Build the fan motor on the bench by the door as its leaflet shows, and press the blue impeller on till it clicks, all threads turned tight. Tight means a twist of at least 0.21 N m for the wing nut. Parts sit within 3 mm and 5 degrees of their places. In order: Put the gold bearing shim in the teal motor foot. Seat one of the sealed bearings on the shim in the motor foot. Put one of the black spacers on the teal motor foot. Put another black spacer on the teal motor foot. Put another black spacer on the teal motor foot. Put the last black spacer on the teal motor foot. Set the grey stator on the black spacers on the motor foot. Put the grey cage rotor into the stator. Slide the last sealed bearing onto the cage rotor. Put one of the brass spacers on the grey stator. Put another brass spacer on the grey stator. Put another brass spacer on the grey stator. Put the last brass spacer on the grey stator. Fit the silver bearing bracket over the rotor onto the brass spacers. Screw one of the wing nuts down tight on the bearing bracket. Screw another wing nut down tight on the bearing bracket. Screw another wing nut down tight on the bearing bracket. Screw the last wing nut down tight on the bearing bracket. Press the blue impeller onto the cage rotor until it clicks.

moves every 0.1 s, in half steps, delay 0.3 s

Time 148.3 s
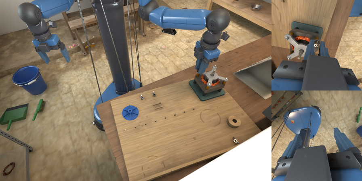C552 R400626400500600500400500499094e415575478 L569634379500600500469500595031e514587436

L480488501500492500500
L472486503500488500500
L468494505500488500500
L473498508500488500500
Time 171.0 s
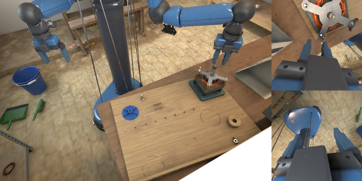C552 R400626400500600500400500499094e415575478 L594632389499600500406499533032e526586428

L508500467501488498500
L496500455498488499500
L489498455498486499500
L482498466500486500500
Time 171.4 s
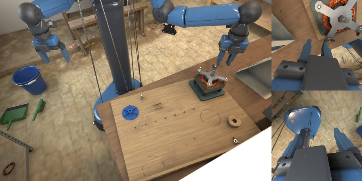C552 R400626400500600500400500499094e415575478 L597632385499600501403499524032e530585425

L478500483500488500500
L473500497500488500500
L475500510499486502500
L478500522499486502500
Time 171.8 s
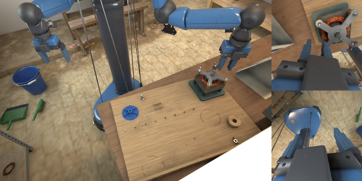C552 R400626400500600500400500499094e415575478 L594632378500600500401500514031e530585424

L484500535500488500500
L494500549500488500500
L502500552500486500500
L510500543500486500500
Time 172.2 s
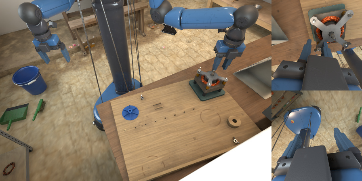C552 R400626400500600500400500499094e415575478 L590632382500600500400500505031e525586427

L520500528500488500500
L524500514502488501500
L527500499502488501500
L526500486501488498500
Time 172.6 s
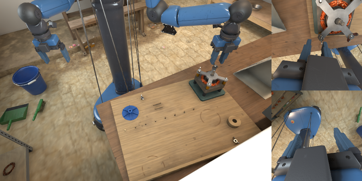C552 R399626400500600500400500499094e415575478 L592632391500600499400500495032e523587430

L520500473501488498500
L515498459500486500500
L506498454498486499500
L497500462500488500500
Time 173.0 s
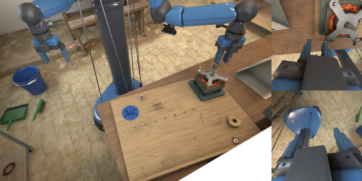C552 R400626400500600500400500499094e415575478 L597633388499600501401499485032e528586427

L486500474500488500500
L477500487500488500500
L473500501500488500500
L471500512500486500500
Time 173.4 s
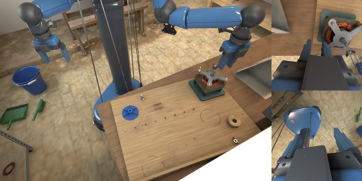C552 R400626400500600500400500499094e415575478 L597632380500600500403500475031e531585424

L474500521500490500500
L483500529
L488502526499498502500
L489508509
